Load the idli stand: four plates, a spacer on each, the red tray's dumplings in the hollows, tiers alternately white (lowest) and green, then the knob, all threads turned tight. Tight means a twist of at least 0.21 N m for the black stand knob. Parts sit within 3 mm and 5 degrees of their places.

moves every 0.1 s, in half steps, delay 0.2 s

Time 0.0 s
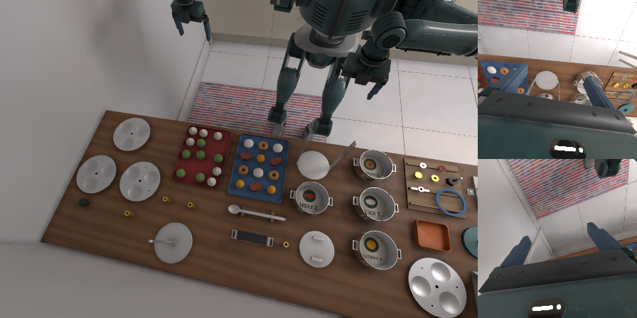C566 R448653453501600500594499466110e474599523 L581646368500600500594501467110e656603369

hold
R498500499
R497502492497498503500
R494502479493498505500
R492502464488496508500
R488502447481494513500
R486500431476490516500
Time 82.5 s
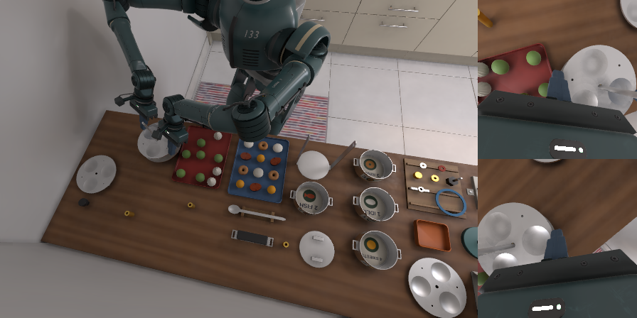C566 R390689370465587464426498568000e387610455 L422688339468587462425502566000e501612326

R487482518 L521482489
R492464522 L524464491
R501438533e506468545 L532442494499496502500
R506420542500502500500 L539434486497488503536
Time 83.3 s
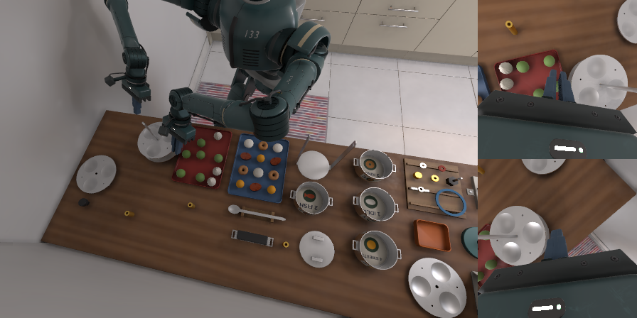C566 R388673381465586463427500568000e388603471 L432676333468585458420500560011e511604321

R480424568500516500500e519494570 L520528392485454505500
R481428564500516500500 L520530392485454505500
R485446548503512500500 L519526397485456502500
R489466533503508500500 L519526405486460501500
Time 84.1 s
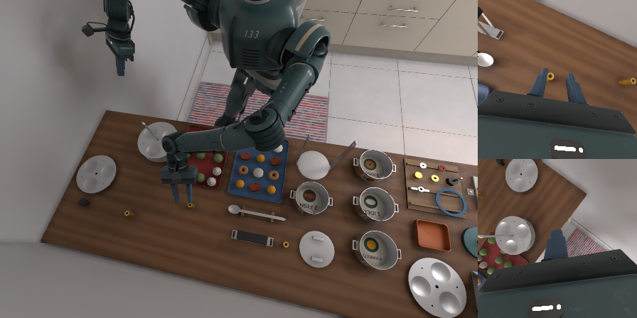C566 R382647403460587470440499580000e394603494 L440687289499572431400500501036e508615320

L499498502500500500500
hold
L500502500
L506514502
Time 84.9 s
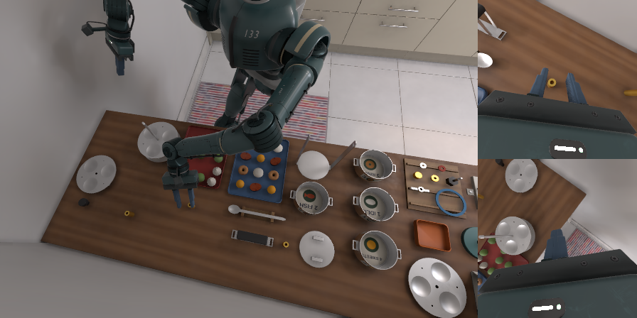C566 R382647403460587470440500580000e394603494 L442690287502571429400500497036e507618320

L502536501498500499500
L500518500
hold
hold
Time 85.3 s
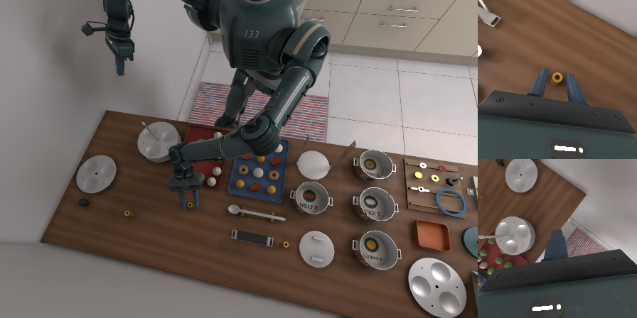C566 R382647403460587470440500580000e394603494 L443700288502570429400500497036e506624321

L500500500500500500476
hold
hold
hold
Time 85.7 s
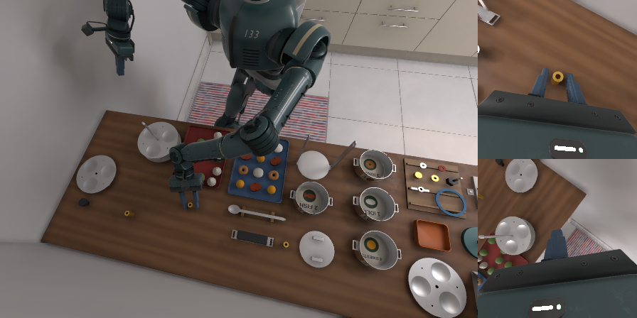C566 R382647403460587470440500580000e394603494 L443701288503570429400500497029e506624321

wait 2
L500496500500500500493
L500480500e503482500
L500460503e507470498
L505438512500504500500e515454495
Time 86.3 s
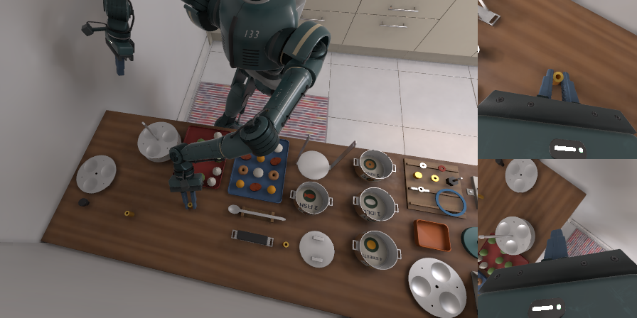C566 R382647403460587470440500580000e394603494 L443701288503570429400500497017e506624321

L510422528501506498500
L519428554501512498500
L526446579500518500500
L524456591500522500500
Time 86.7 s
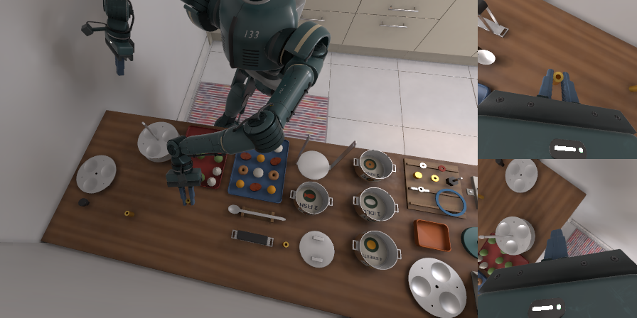C566 R382647403460587470440499580000e394603494 L444689290501570429400500499017e509615320

L516458594500524500500
L500456594498524499500
L489454594498526499500e487464518
L477452596501528498500e479462524
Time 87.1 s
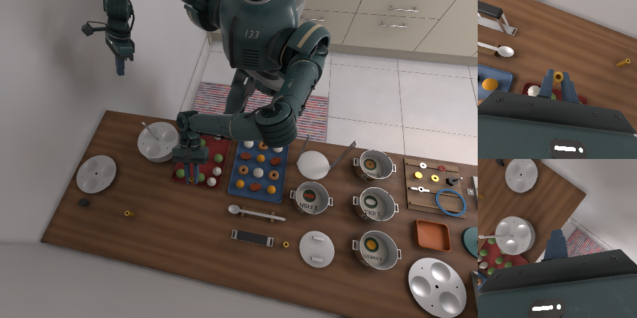C566 R382647403460587470440500580000e394603494 L448678309489571430401500515017e515606319

L469452593501528498500e473466527
L462454589500526500500e469470529
L455452588500528500500e465472533
L446452586500528500500e464476535
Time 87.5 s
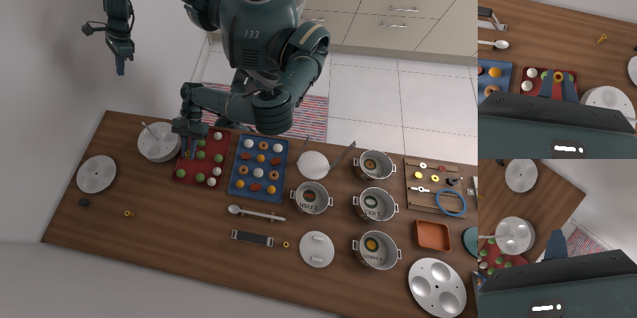C566 R382647403460587470440500580000e394603494 L444668328477571433406501534017e511598323

L439454579500526500500e463480536
L430456571500526500500e461486538
L424456566500526500500e463486539
L421460556502524501500e463490539
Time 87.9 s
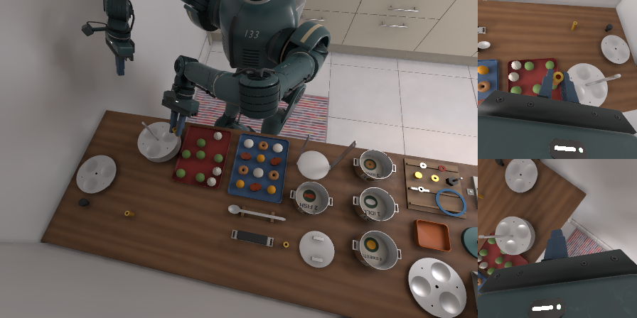C566 R382647403460587471440499580000e394603494 L433658346464571439414501551017e504593331

L425466546502520501500
L440474532500514500500
L459482523500510500500
L481492510
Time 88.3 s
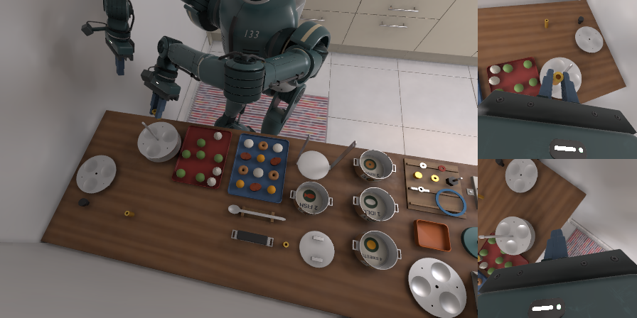C566 R382647403460587470440499580000e394603494 L417650359454571446424501565017e496591339

hold
hold
L500500500
L497500497
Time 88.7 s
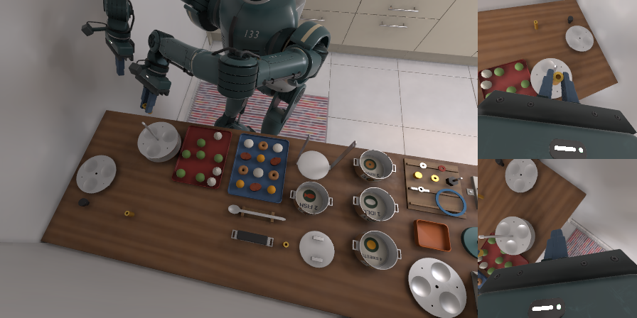C566 R382647403460587470440499580000e394603494 L412647362452571448427501568017e493591342

L489500485
L478504473
L471508461
L469510460
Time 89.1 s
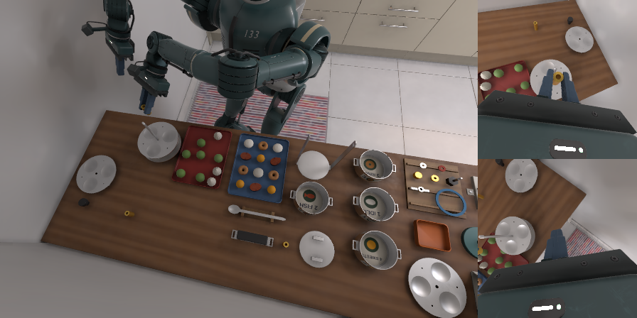C566 R382647403460587470440500580000e394603494 L410647360452571448427501568017e493592342

L478514473
L492516491
R500500500 L500512500
hold
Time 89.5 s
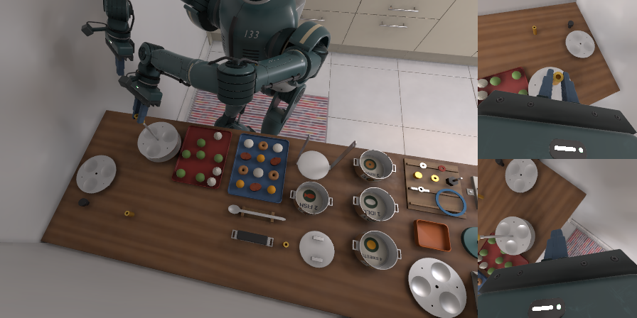C566 R382647403460587470440500580000e394603494 L405650353452571448427501568017e492595340

L500500500
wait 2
L500504500
L500508500
L500510500
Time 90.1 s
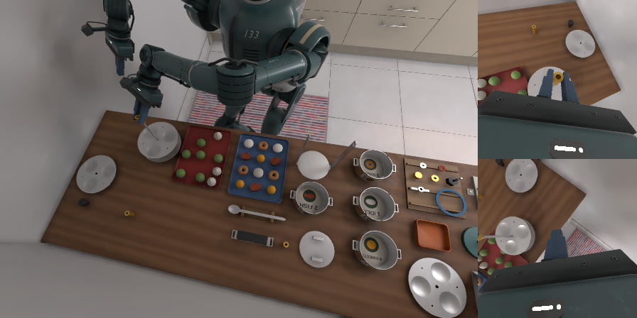C566 R382647403460587470440500580000e394603494 L405651353452571448427501568017e492596340

L500508500
L500506500
L500504500
L500504500
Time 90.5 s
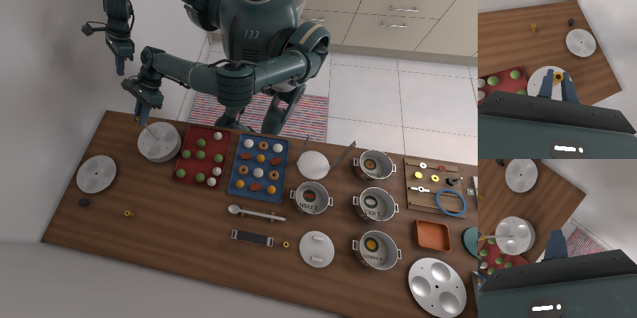C566 R382647403460587470440500580000e394603494 L405653353452571448427501568017e491597340

hold
hold
L497504497
L495504496
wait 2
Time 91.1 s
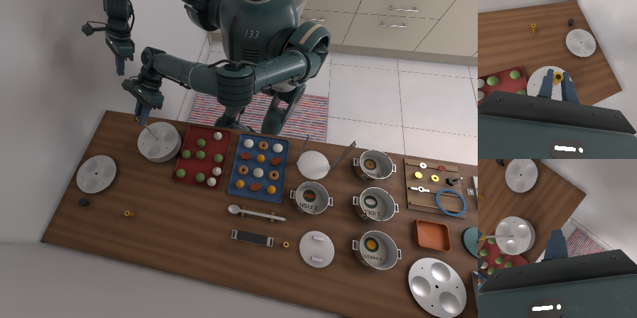C566 R382647403460587470440500580000e394603494 L405653353452571448427501568017e491597340

L500504500
L505504504
hold
L503502503
L500500500
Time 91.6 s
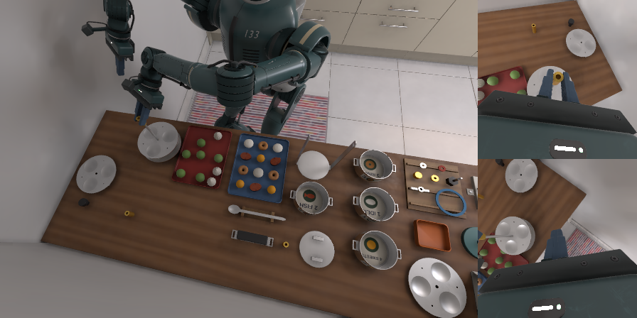C566 R382647403460587470440500580000e394603494 L405653353452570448427501568017e491597340

L498498499
L498498499
hold
hold
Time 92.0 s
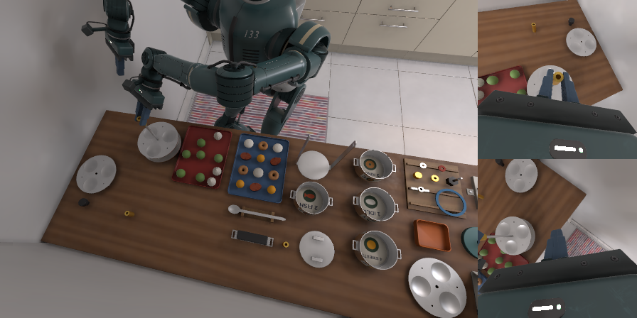C566 R382647403460587470440500580000e394603494 L405654353452571448427501568017e491597340

hold
hold
L501500498
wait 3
L500514500
L500530500
L500548500
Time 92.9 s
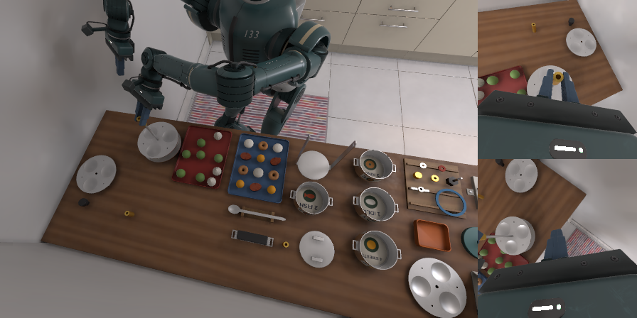C566 R382647403460587470440500580000e394603494 L405654353452571448427501568017e491597340

L500560500
L500576500e486534501
L498584499e485538502
L498578499e485540502
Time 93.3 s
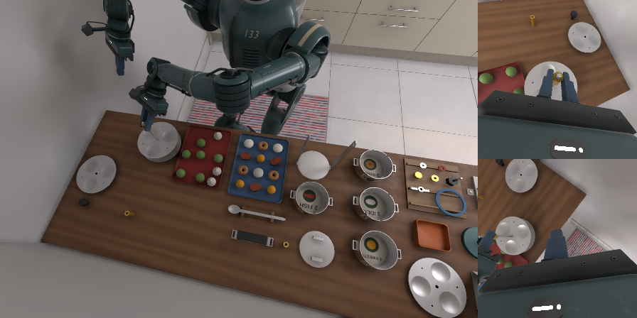C566 R382647403460587470440500580000e394603494 L405665353452571448427501568017e489602340

L501560498e489534501
L501544498e496522499
L500532500500500500519
L498516499
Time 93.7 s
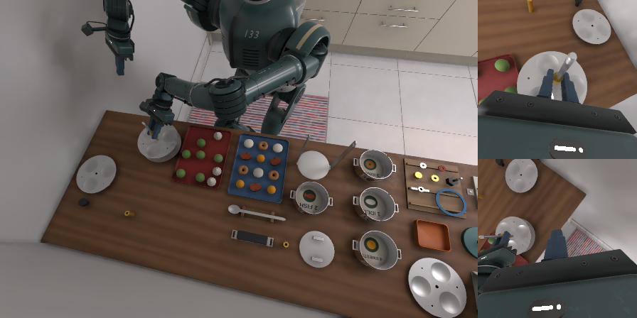C566 R382647403460587470440500580000e394603494 L405680353452571448427501568017e486610340

L500506500
hold
L503498503
L511490509
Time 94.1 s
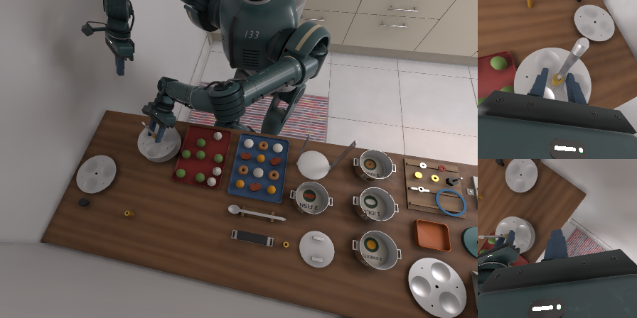C566 R382647403460587470440500580000e394603494 L405683353452571448427501568036e486612341

L518478519
L530462532
L541450538500502500506
L548450518504512495500
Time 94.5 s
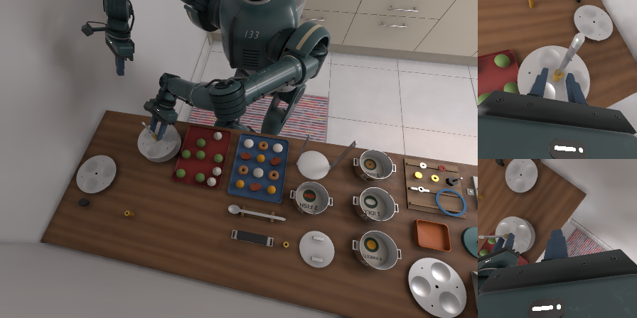C566 R382647403460587470440500580000e394603494 L408680356452571448427501568036e486610340

L552462490509524489500
L554484462512536486500e589474429
L556504448513542482500e600488425
L556532445513542482500e595506434
